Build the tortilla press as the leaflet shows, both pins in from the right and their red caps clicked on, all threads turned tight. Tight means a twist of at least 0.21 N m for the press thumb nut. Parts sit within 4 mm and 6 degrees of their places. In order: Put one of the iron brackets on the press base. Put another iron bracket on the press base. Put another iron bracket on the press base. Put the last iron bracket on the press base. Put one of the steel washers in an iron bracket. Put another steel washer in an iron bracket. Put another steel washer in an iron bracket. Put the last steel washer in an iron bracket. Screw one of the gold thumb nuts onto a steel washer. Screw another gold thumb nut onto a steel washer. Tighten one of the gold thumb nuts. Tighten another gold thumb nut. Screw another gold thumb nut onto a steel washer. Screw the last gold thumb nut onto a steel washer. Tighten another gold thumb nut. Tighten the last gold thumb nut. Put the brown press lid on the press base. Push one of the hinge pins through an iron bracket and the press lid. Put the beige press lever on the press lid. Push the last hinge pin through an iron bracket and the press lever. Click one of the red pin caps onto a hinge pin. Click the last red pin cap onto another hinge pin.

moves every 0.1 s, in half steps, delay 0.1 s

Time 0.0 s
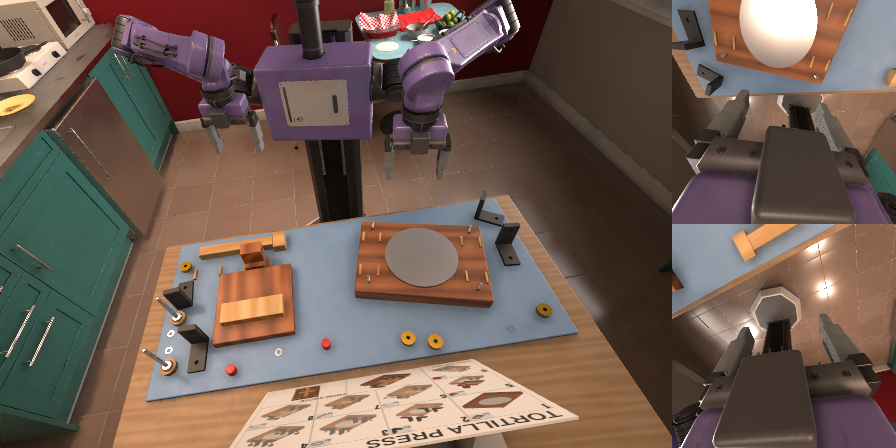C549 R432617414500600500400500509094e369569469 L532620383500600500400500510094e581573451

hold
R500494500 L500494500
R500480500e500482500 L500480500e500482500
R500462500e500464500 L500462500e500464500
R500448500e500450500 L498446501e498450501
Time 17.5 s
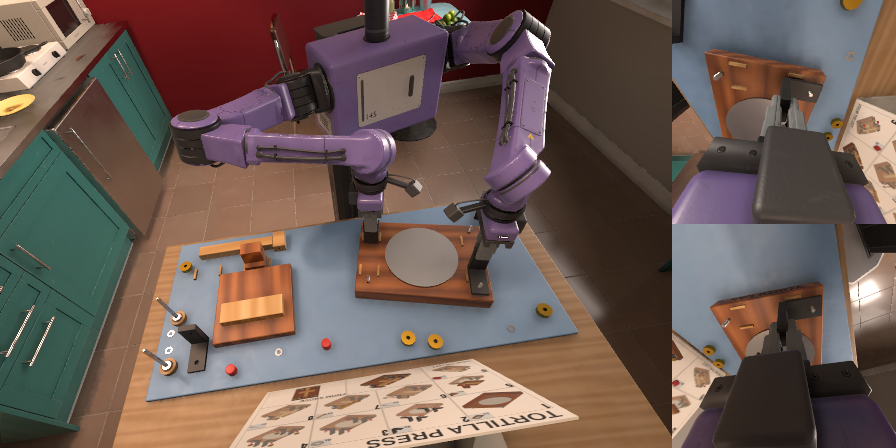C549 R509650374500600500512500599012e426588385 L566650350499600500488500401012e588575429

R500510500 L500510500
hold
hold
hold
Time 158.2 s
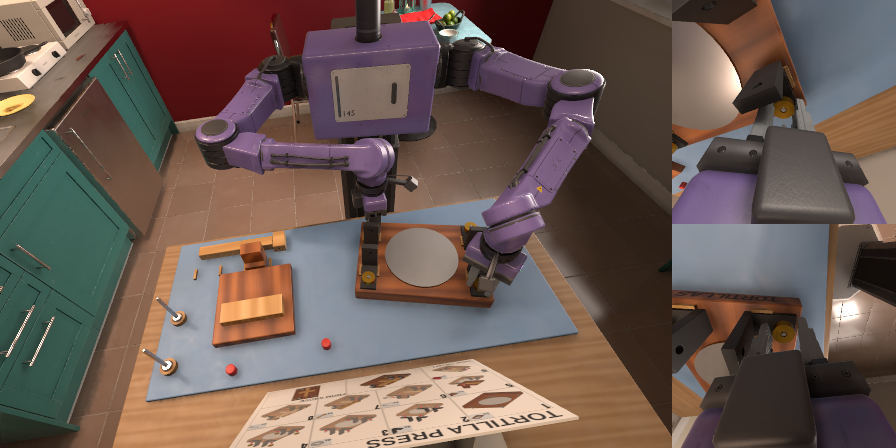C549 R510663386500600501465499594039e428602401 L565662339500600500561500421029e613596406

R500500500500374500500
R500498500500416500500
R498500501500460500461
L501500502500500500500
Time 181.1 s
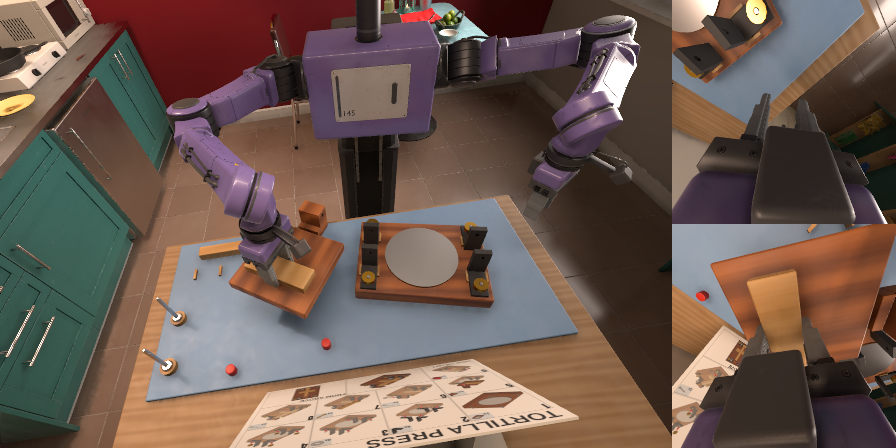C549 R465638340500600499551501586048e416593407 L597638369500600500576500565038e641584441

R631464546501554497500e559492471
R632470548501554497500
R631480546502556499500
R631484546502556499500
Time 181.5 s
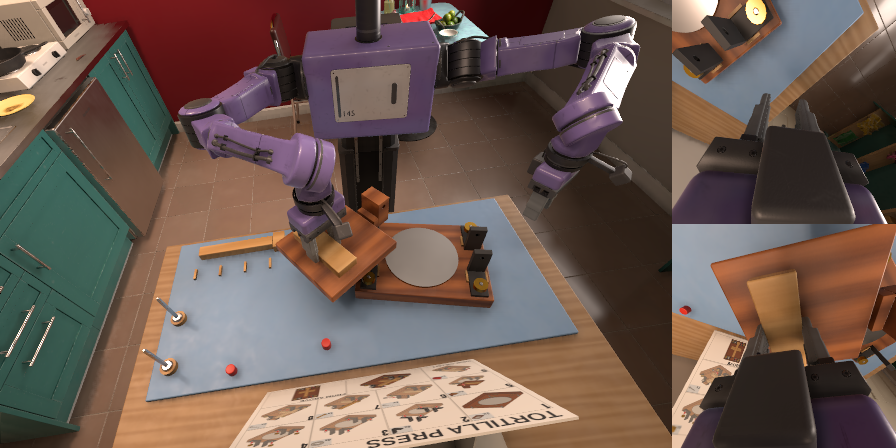C549 R490632349500600499579501561048e428592402 L597638370500600500576500565038e641584441

R631492546501556497500
R631498546501558497500
R627508548501562497500
R620516544501564497500
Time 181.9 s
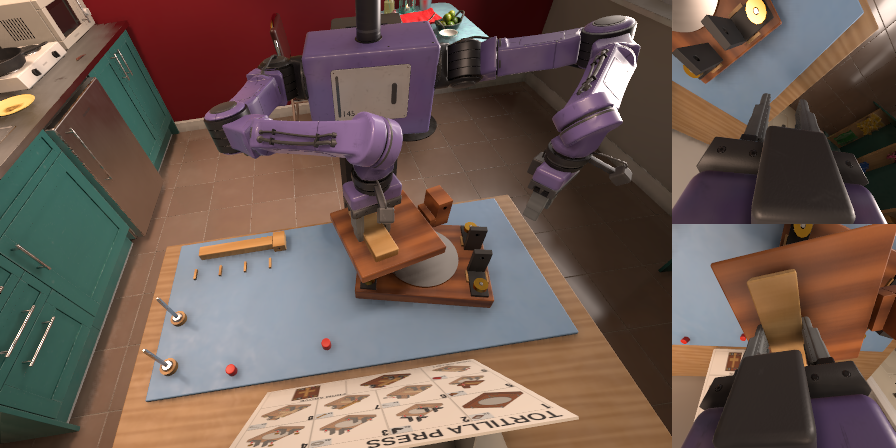C549 R514632357499600500597501526048e445593398 L597638369500600500576500565038e641584441

R592524533501558497500
R557526521501546497500
R524524508499526496500
R507520502499510496500
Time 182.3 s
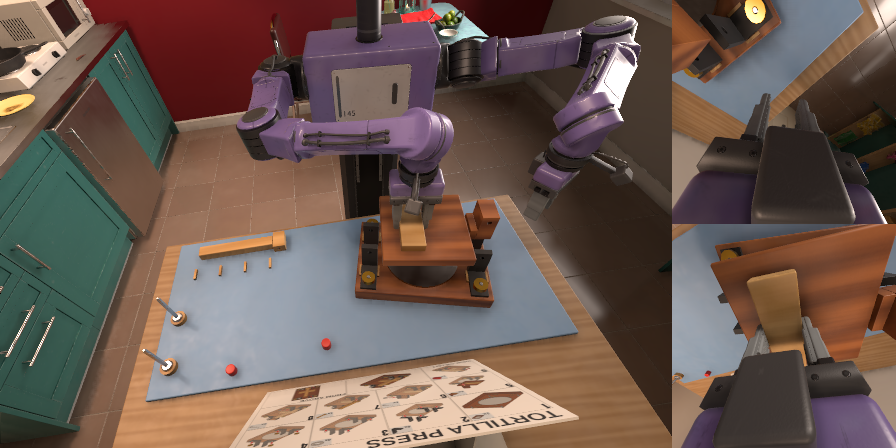C549 R530636363499600500599501490048e455598397 L597639370500600500576500565038e641584441

R500510500
hold
hold
hold
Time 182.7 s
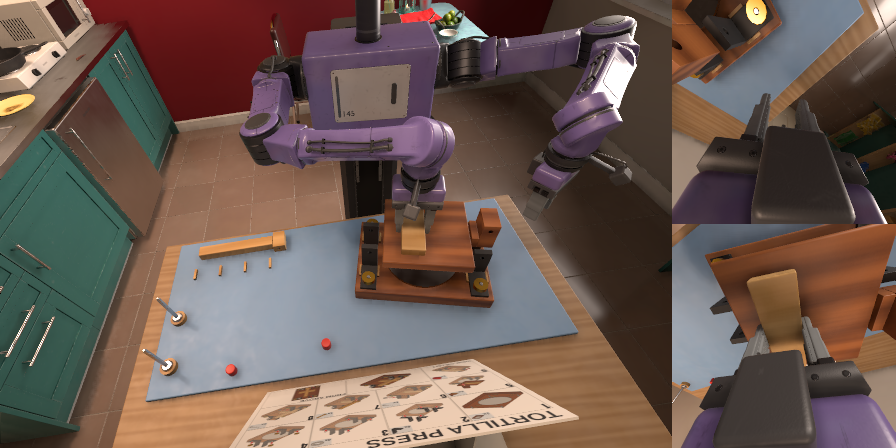C549 R530639363500600500599500488048e455599397 L597638369500600500576500565038e641584441

hold
hold
hold
R499494503500500496500 L499498503
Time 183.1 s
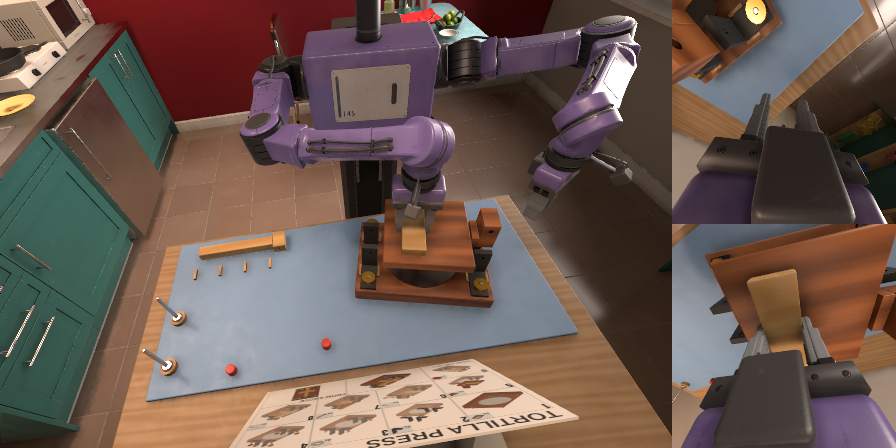C549 R530639363500600500599500488048e455599397 L597638369500600500576500565038e641584441

R499492503
hold
L499498503
hold
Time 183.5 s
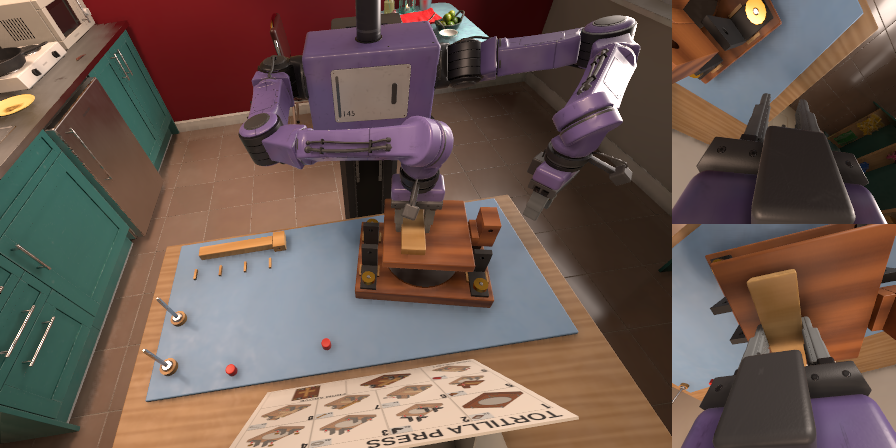C549 R530639363500600500599500488048e454599397 L597638370500600500576500565038e641584441

hold
R501496502 L499498503
R501500502497500499500
R499502503
R499502503
R501502502e499516498
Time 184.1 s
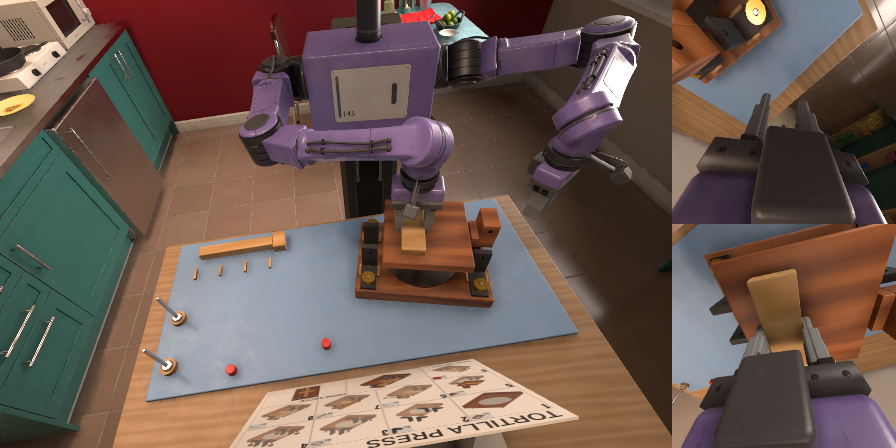C549 R530640363500600499599500488048e454600397 L597638370500600500576500565038e641584441

R501506502e502518499
R501508502e499510498
R501506502e498508501
R499504503e497504499
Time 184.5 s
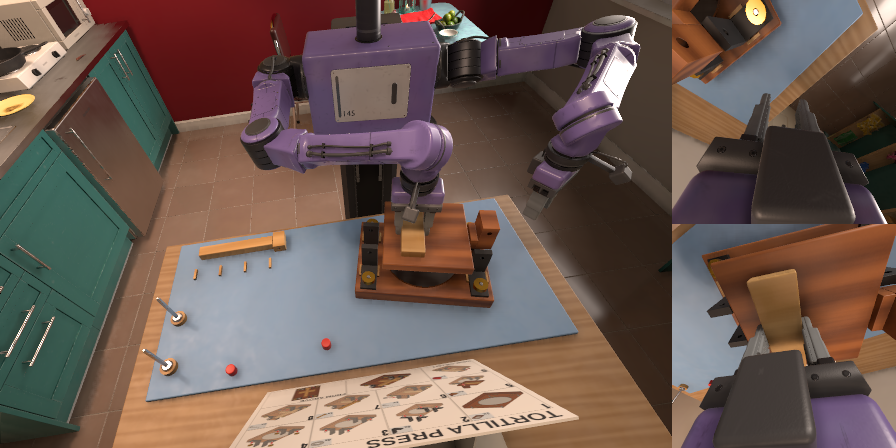C549 R530642363500600499599500488048e454602397 L597638370500600500576500565038e641584441

R500502504
R499504503
R501504502
R500504500
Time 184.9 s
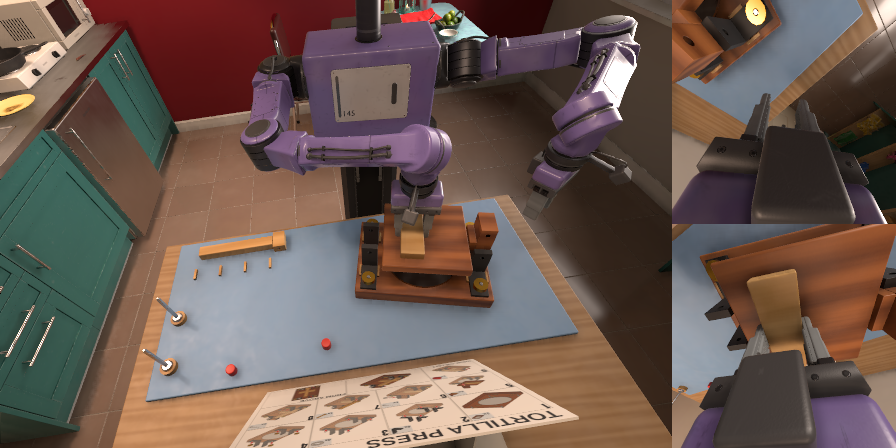C549 R530644363500600499599500488048e454603397 L597638370500600500576500565038e641584441

hold
hold
hold
R501510502
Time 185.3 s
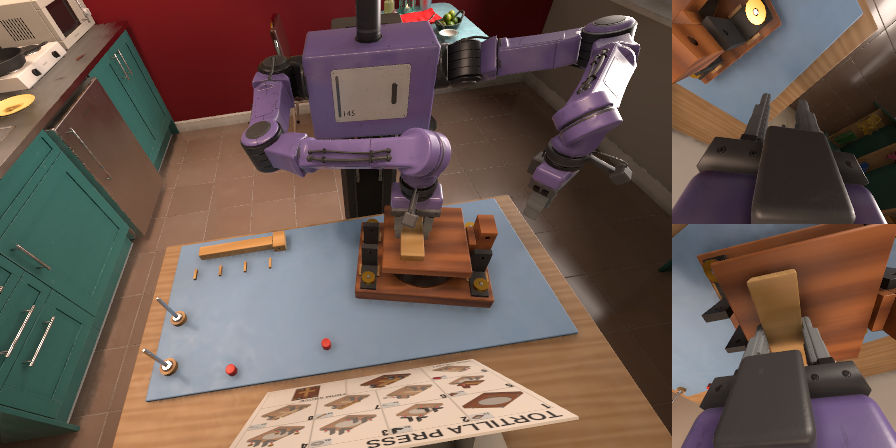C549 R530645363500600499599500488048e454604397 L597638370500600500576500565038e641584441

R501528502
R501542502
R498544501
R499542503
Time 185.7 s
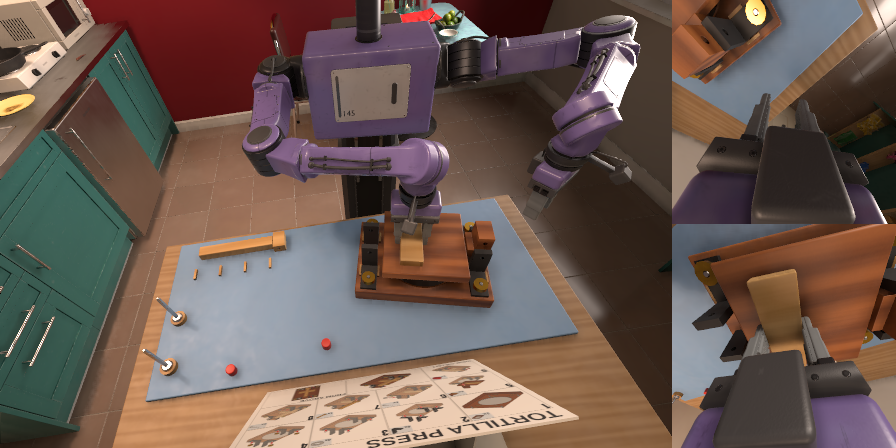C549 R530652363500600499599500488048e454608397 L597638370500600500576500565038e641584441

R499540503
R501528502
R500514500
R501502502
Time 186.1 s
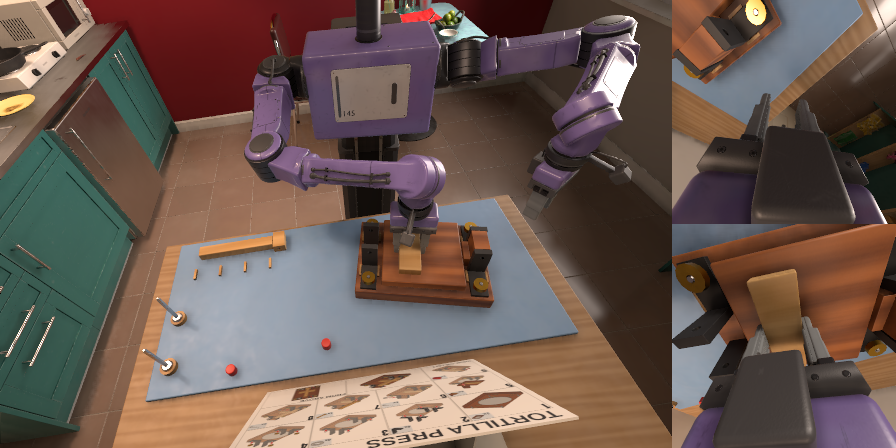C549 R530658363500600499599500488048e454612397 L597638370500600500576500565038e641584441

hold
hold
R500496500
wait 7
R499494503499500498512
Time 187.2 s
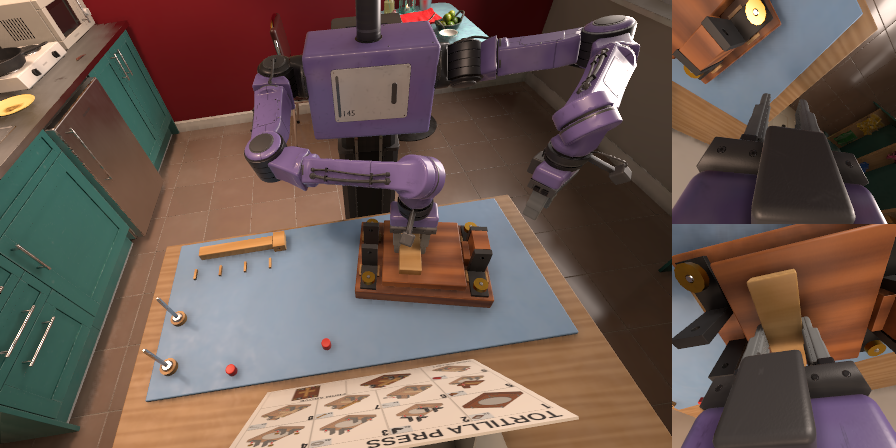C549 R530658363500600499599500488048e453612397 L597638370500600500576500565038e641584441

R499500503500500500500
hold
R500504500
hold
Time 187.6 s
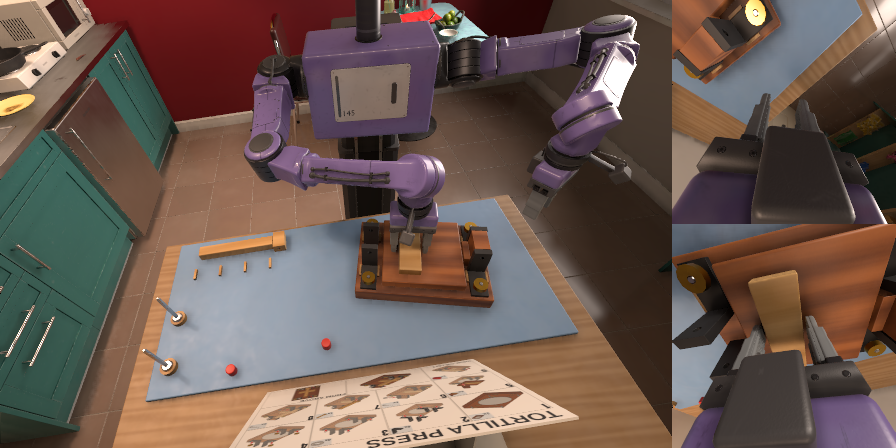C549 R530658363500600499599500488060e453612397 L597638370500600500576500565038e641584441

hold
hold
R498494501
R499472503
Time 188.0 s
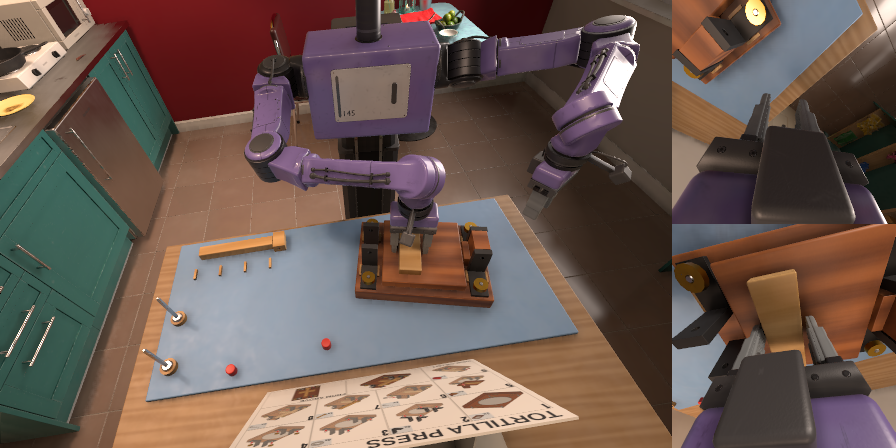C549 R530658363500600499599500488060e454612397 L597638370500600500576500565038e641584441

R501444502
R501416502
R494408500497498499470
R458432490483490494500
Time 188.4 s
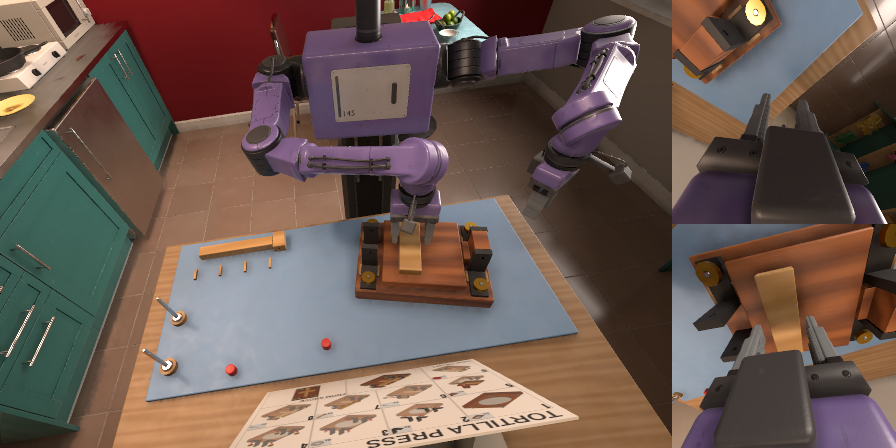C549 R530645363501600498599499488058e453604397 L597638370500600500576500565038e641584441

R416466483469478486500
R379496476462474485500
R364510475464474484500 L496498500499500498500
R360518476467476487500e346548563
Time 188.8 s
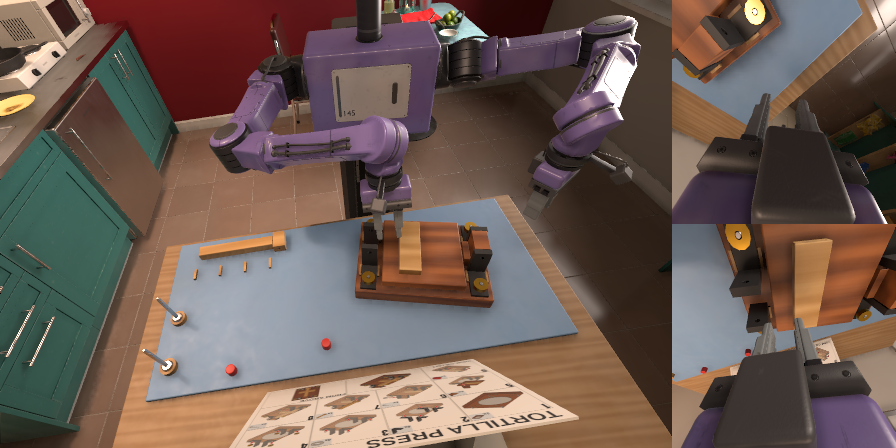C549 R514641360510598480600490502030e436605399 L597638370500600500576500565038e641584441

R363522478470478488500e355548581
R363522478470480490500e363544600
R361522478472480489500
R358522477472480489500
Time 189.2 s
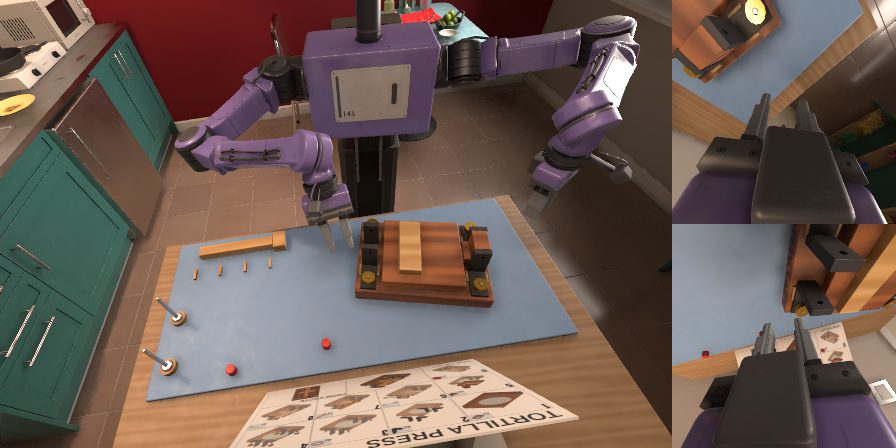C549 R485645355523589461596484521030e402615419 L597638370500600500576500565038e641584441

R358522477472480489500
R361522478472482487500
R363524478472482487500
R363522478472480487500
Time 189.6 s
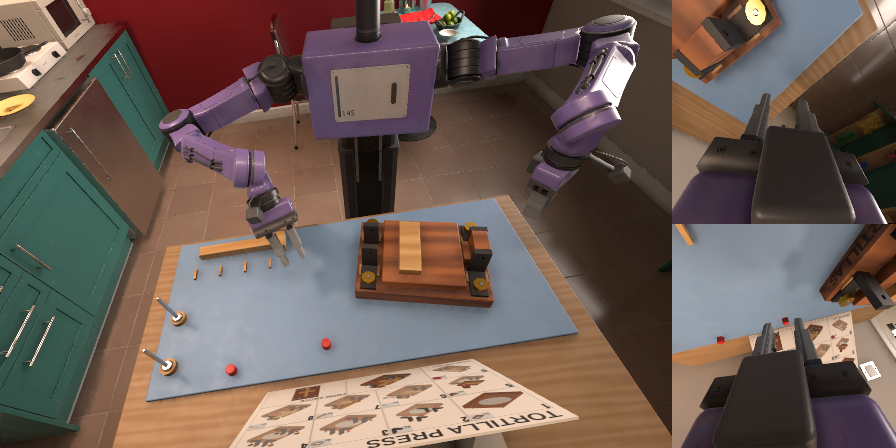C549 R459650351536579450591481536030e386614443 L597638370500600500576500565038e641584441

R363522478470480490500
R362522476470480488500
R363524478472482487500
R360522476470482488500
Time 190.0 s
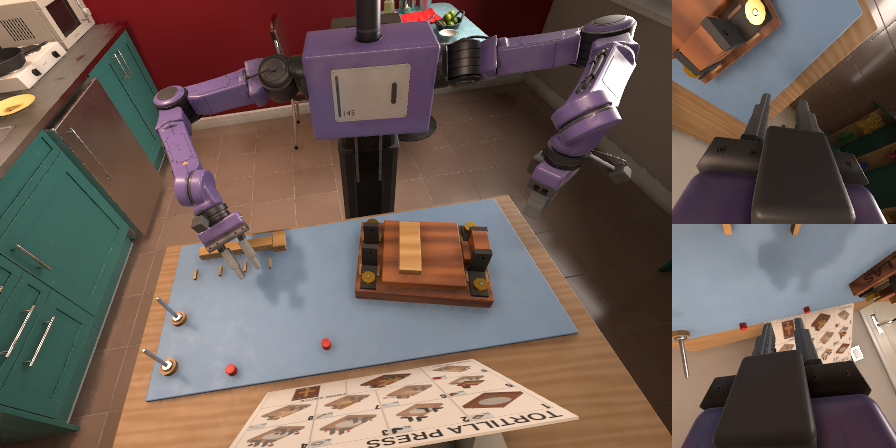C549 R436654347547567443585483550030e381608455 L597638370500600500576500565038e641584441

R363522478470480488500
R363522478468478489500
R367522478467478487500
R374520478467478487500
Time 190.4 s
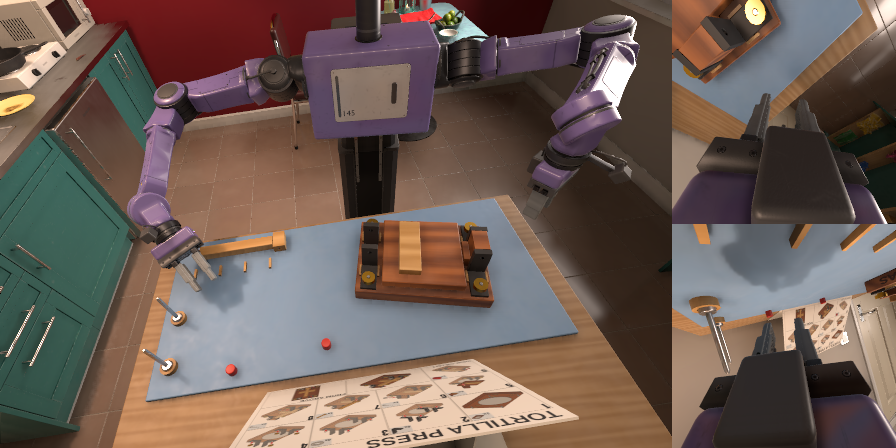C549 R410658343559552439576487563030e381607459 L597638370500600500576500565038e641584441

R382518477467478487500
R403516477468480489500
R430516480470482490500
R461512483475484490500
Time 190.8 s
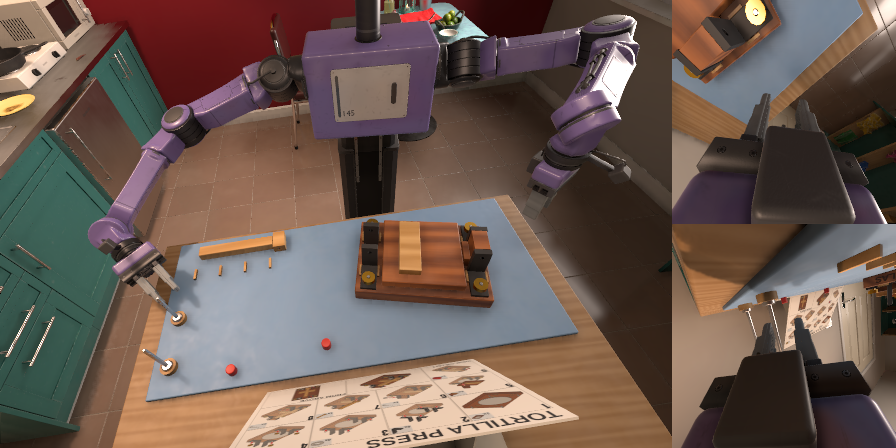C549 R388662339573532439565496576030e387621443 L596638370500600500576500565038e641584441

R488508485
R508504486493494498500
R510502492
hold
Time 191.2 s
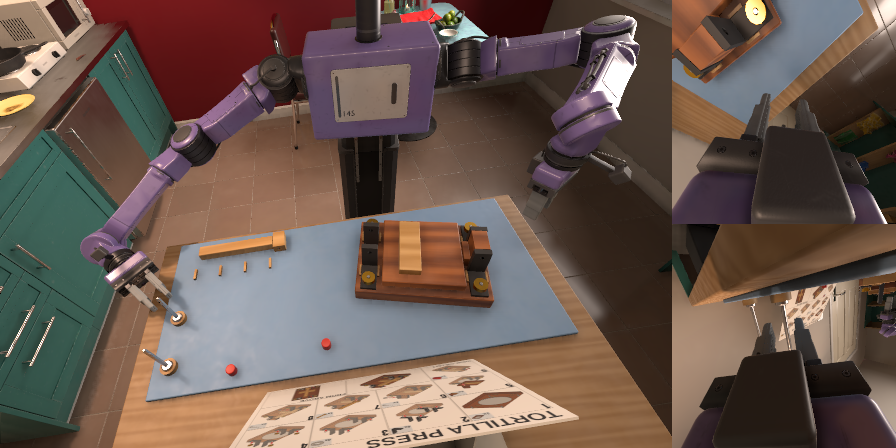C549 R387663336577525441561500579030e394624432 L597638370500600500576500565038e641584441

hold
hold
hold
R502500499
R502500499
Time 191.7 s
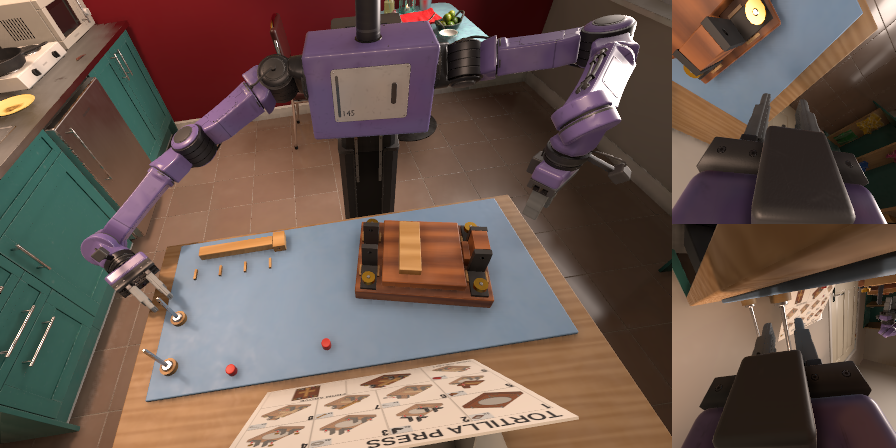C549 R387663336577525441561500579030e394624432 L597638370500600500576500565038e641584441

R502500499
R502502499
hold
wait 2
R514502491
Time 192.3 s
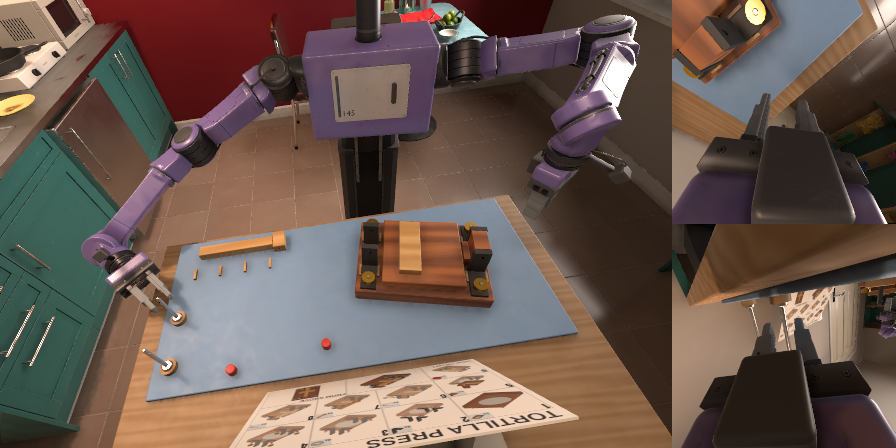C549 R387663336577525441561500579030e394624432 L597638370500600500576500565038e641584441

R528506478502500499500
R540510470
R537512469
R527510477
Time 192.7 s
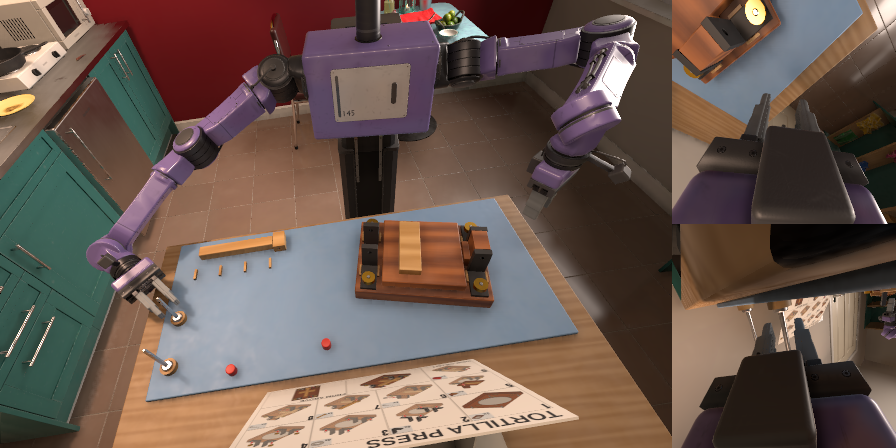C549 R393665332577526441561499579030e396625430 L597638370500600500576500565038e641584441

R517506487
hold
hold
R500498500
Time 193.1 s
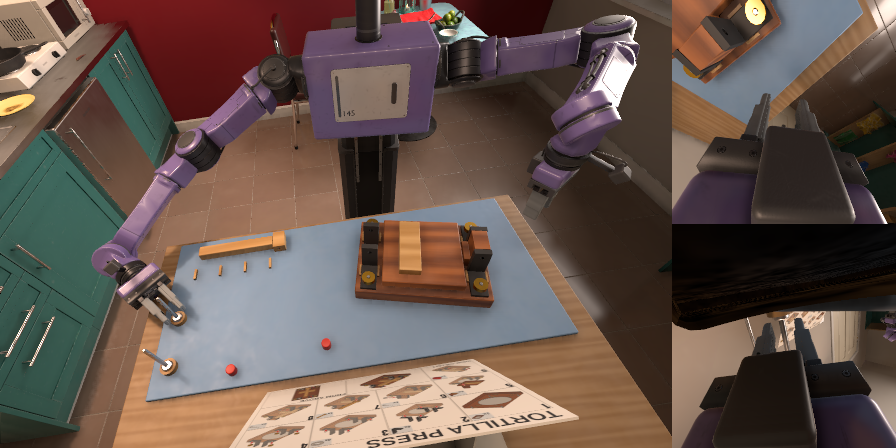C549 R395666330577526441561499579030e397626429 L597638370500600500576500565038e641584441

R500498500500500500470
hold
R500500500
hold
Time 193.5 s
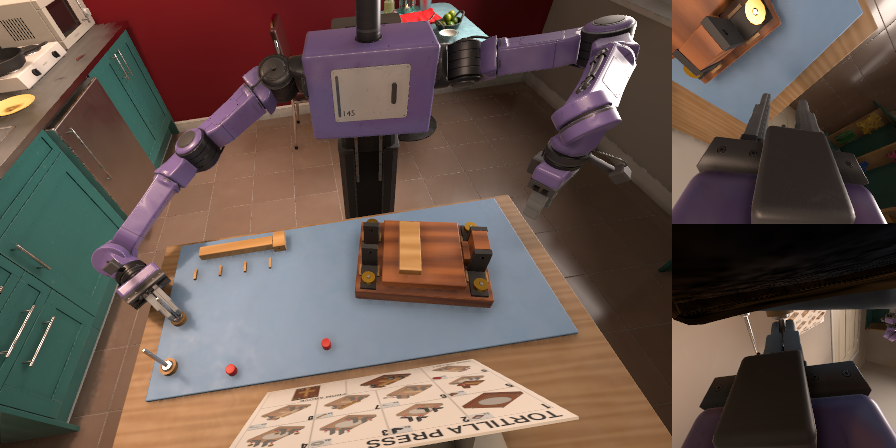C549 R395666330577526441561499579007e397626429 L597638370500600500576500565038e641584441

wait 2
R506476500496498506500
R522454500489492511500
R564448499478482521500
R613462498470474529500e475494535
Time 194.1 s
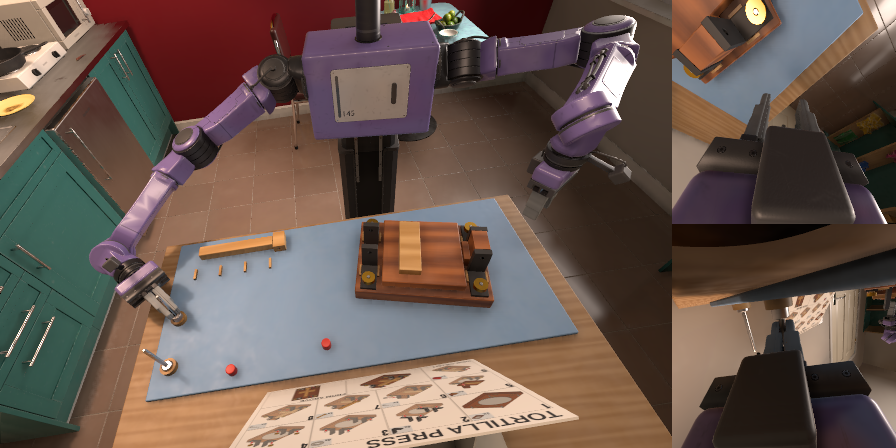C549 R397661330577527442559506581007e393623434 L596638370500600500576500565038e641584441

R640478496467472532500e484502530
R645484494468474529500
R646488495471474526500
R644490496473476525500
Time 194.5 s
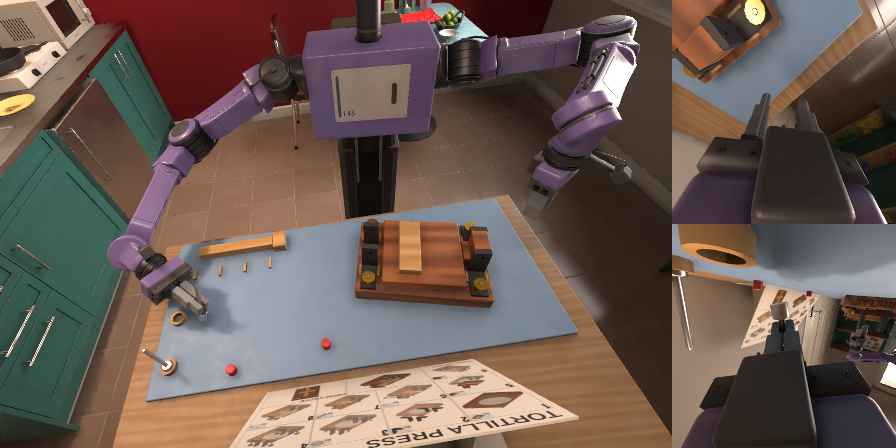C549 R423657329581532450540533586007e391624438 L597638370500600500576500565038e641584441

R646492495475478525500
R646492495475478525500
R646494495475478525500
R643492494475478525500
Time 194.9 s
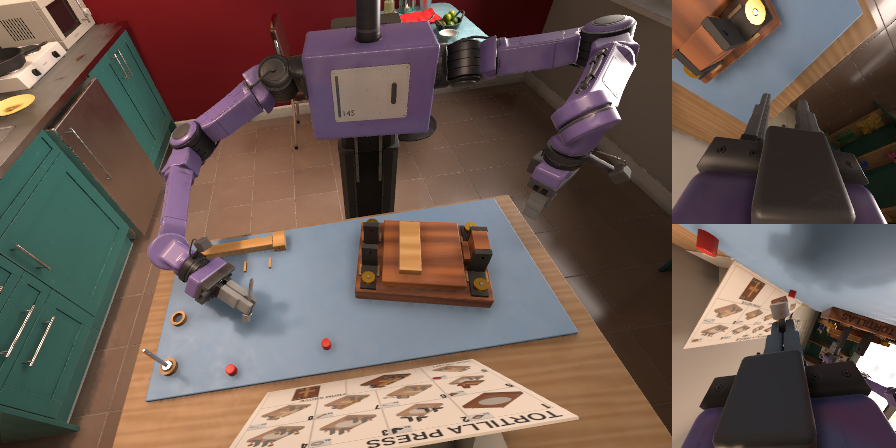C549 R447656328582537456523549584007e392624435 L597638370500600500576500565038e641584441

R642494495475480525500
R642494495475480525500
R644494496477480524500
R644494496477480524500
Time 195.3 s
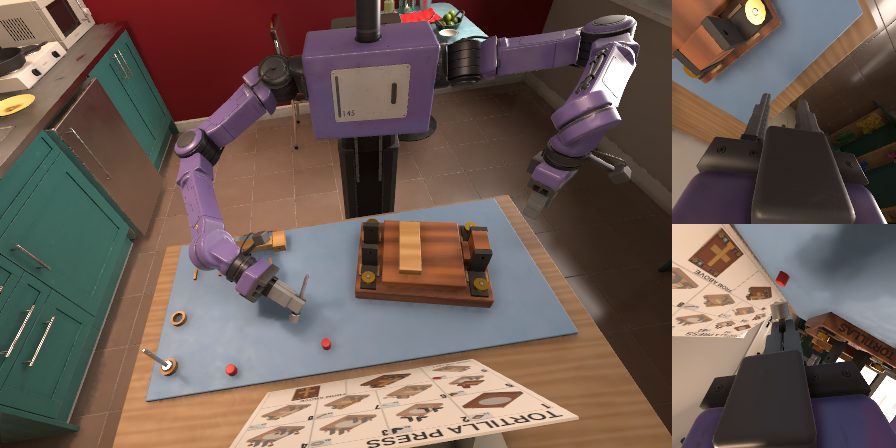C549 R477655327581544461500566575007e401625424 L597638370500600500576500565038e641584441

R643494494477480524500
R642496495475480525500
R642496497475480525500
R642496497475480525500
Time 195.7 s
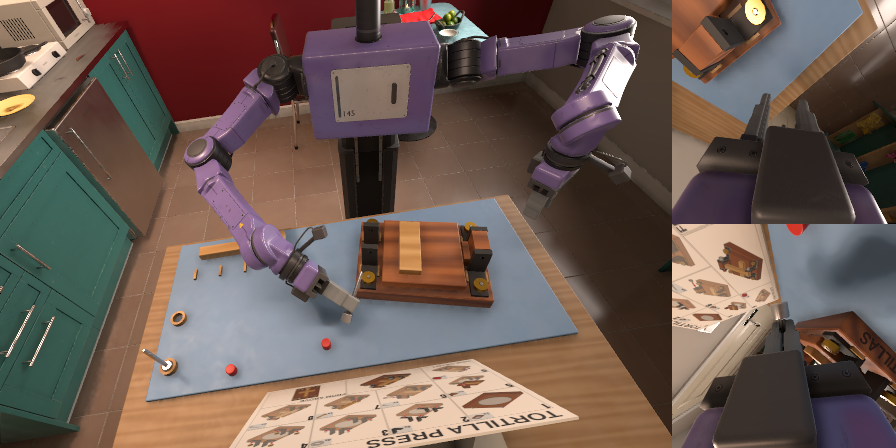C549 R501654326579550464482574564007e410623414 L597638370500600500576500565038e641584441

R642496497475478525500
R640496496475478525500
R640496498473478525500
R640496498472478528500
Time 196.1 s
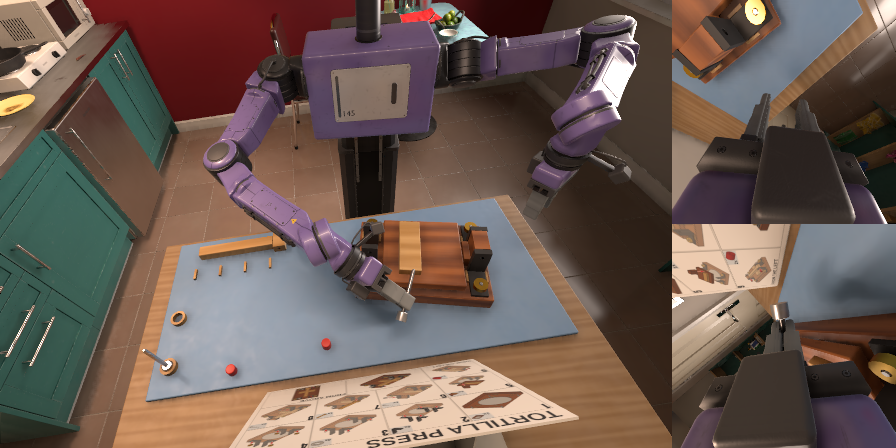C549 R531653325575557467459579545007e433618401 L597638370500600500576500565038e641584441

R641496499470476529500
R633498500469476531500
R609498505470476529500
R577498511473478525500
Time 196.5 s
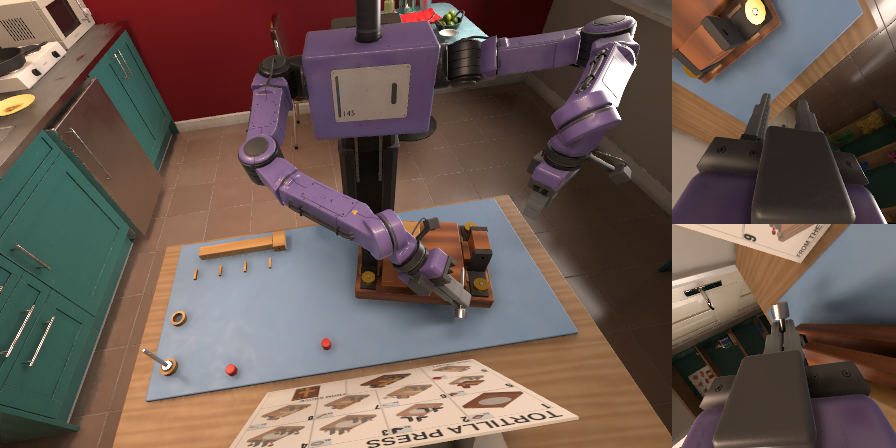C549 R557653325569565467439576522007e458612398 L597638370500600500576500565038e641584441

R540498515483486517500
R513500517
R500500511
R498500505
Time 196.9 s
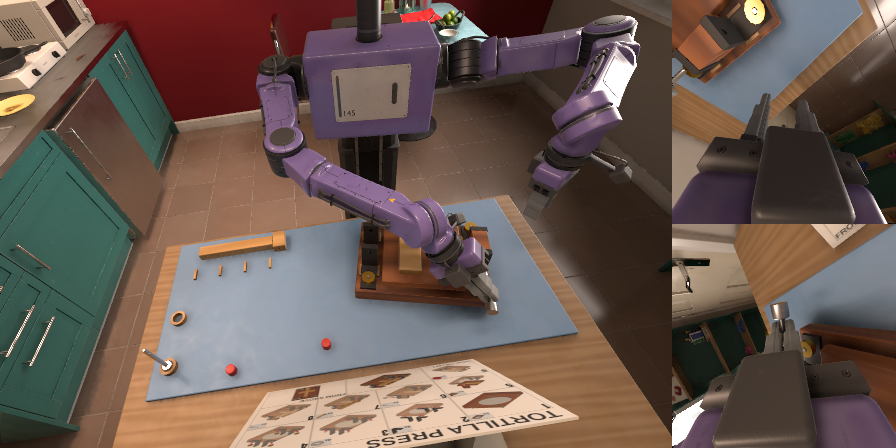C549 R565653328565568466430571509007e463609398 L597638370500600500576500565038e641584441

hold
hold
R499500503
R500500506
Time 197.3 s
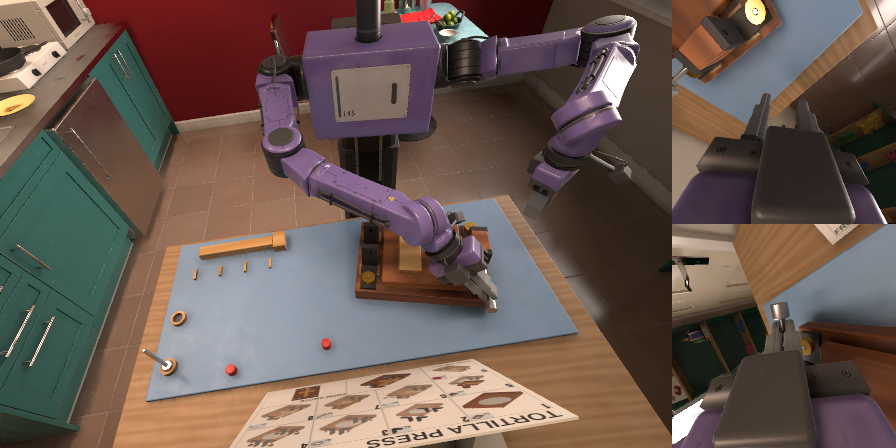C549 R565653328565568466430571509007e463609398 L597638370500600500576500565038e641584441

R501500508
R501498508
R502498510
R502498510
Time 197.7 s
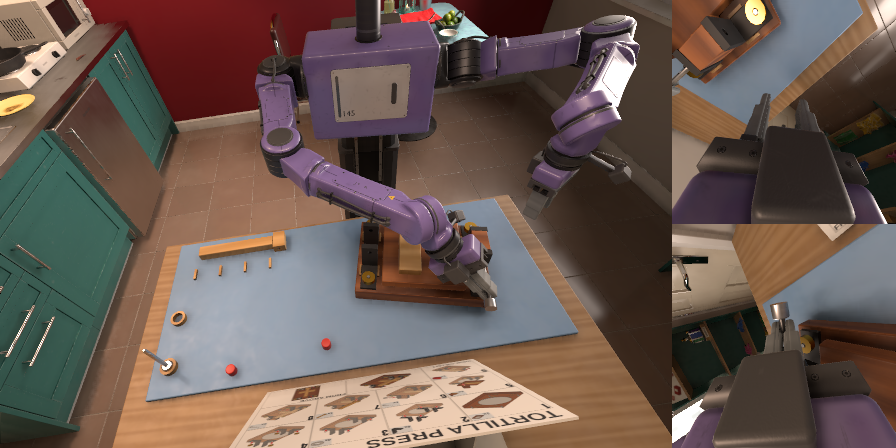C549 R565653329565568466430571509007e462609398 L597638370500600500576500565038e641584441

R500500511
R501500513
R501500513
R502498512
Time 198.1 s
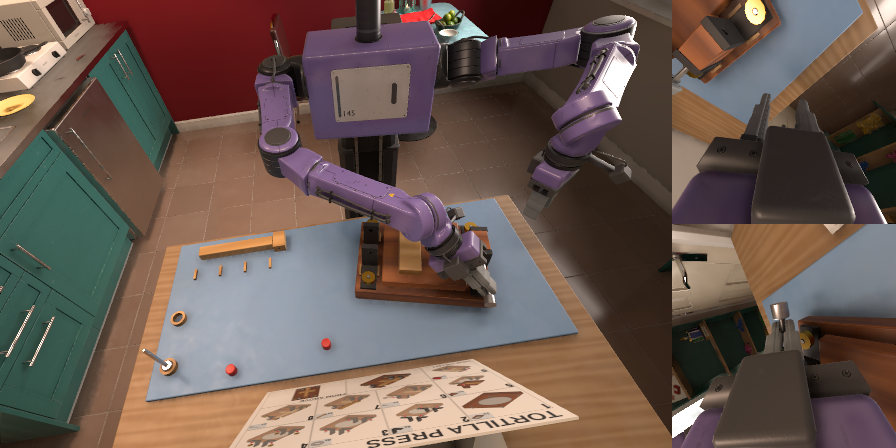C549 R566653332565568466430571509007e460609398 L597638370500600500576500565038e641584441

R502498510
R500500511e494508500
R500500511e494510500
R502500510e496504500
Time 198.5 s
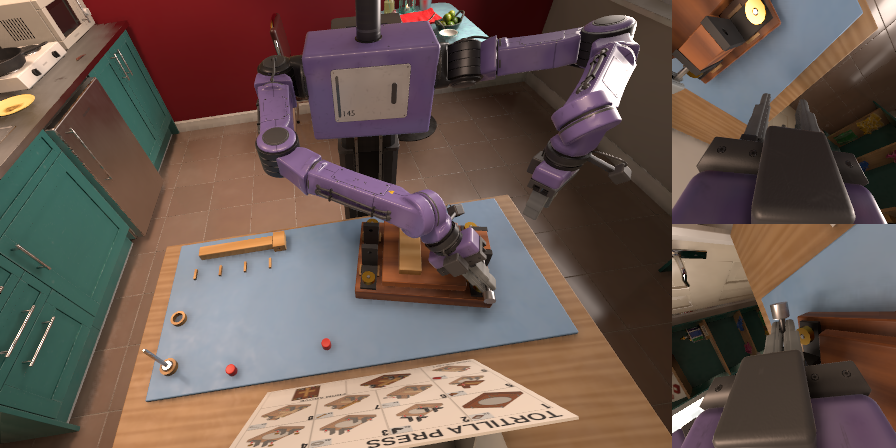C549 R566653334565568466430571509007e459610398 L597638370500600500576500565038e641584441

R501500508
hold
hold
hold
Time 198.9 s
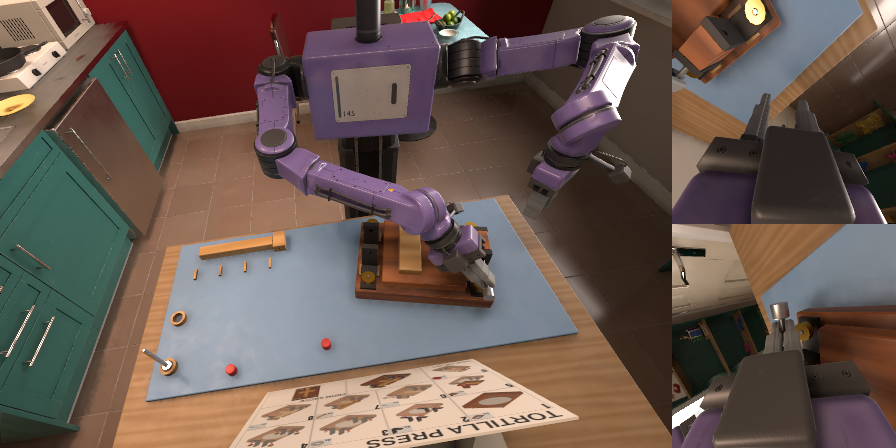C549 R566653335565568466430571509007e459609397 L597638370500600500576500565038e641585441

R502500512
R504500526
R505500535
R505500535500500500500
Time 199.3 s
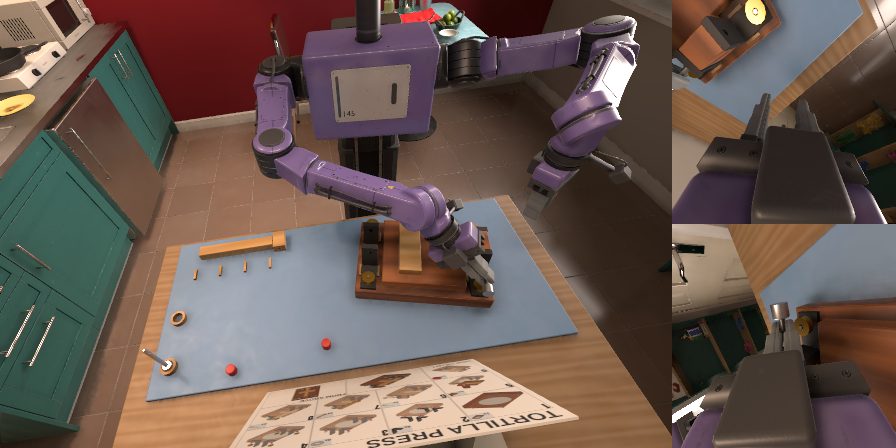C549 R566653339565568466430571509007e457609397 L597638370500600500576500565038e641585441

R504500526
R502500516
R500500506
hold
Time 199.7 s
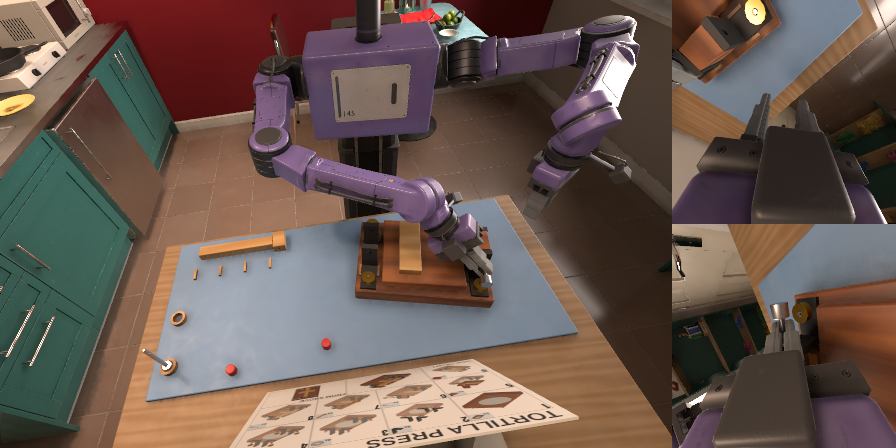C549 R567653342565568466430571509007e456608397 L597638370500600500576500565038e641585441

hold
R501500502500500500525
hold
hold
hold
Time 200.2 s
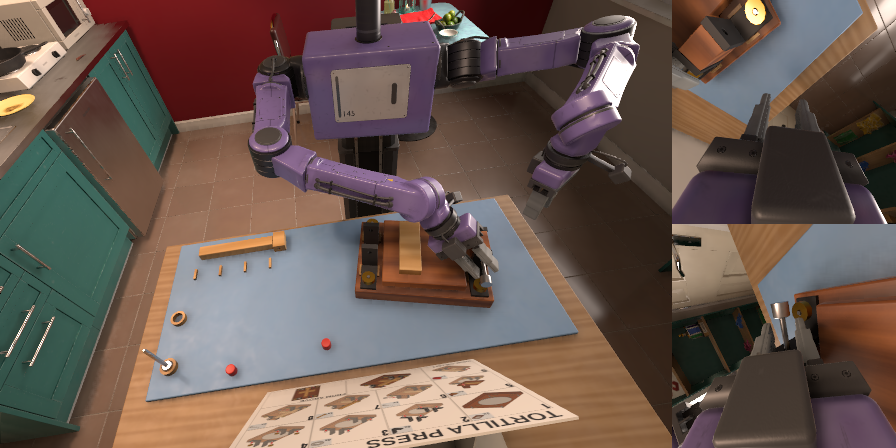C549 R567653342565568466430571509032e456608397 L597638370500600500576500565038e641585441

R498500490506494500500
R496502472515484499500
R494502457523476498500
R495502453525474497500
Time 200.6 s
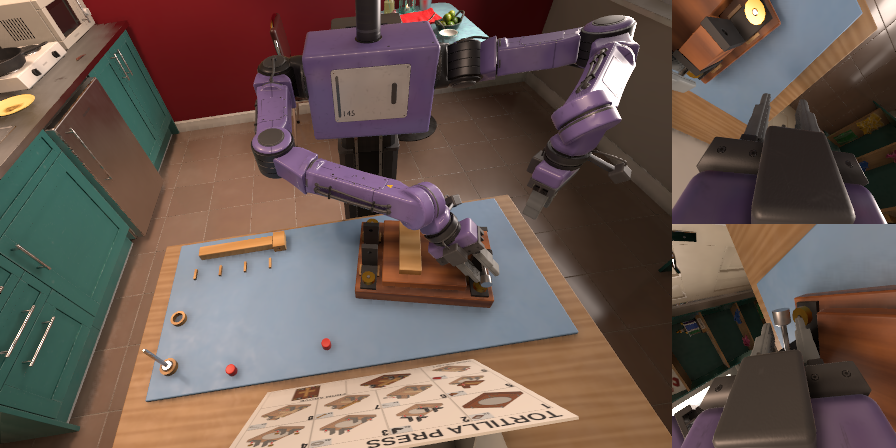C549 R566653338567570477430571509032e460610398 L597638370500600500576500565038e641585441

R495500465520478497500
R498500484511486496500
hold
hold
